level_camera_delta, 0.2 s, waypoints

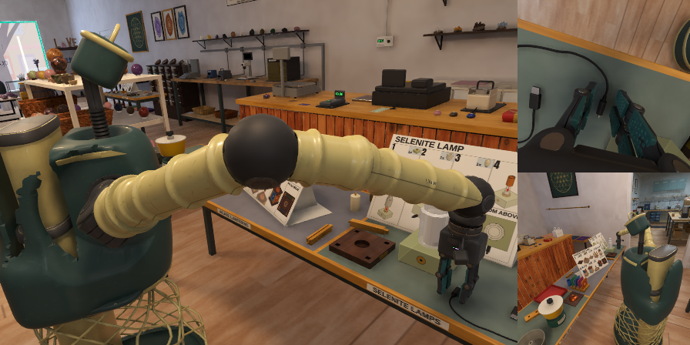R 416 562 658, -1 100 0, -67 0 75, 33. Base. Camera 593, -2 35 94, 100 7 0

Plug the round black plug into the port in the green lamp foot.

R500512499500500500500 B500500500
